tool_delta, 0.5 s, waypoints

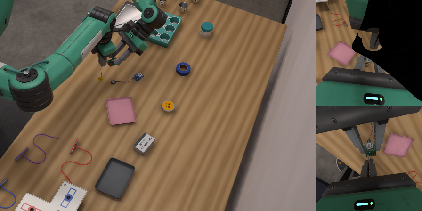R -96 1186 1056, 0 100 1, 55 1 -83, 3. L -49 1186 1075, -62 67 -41, -55 -1 83, 29. Camera 2127, 7 80 59, 100 -9 0

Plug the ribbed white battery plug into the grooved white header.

R502501500500500499497 L500500500500500501486
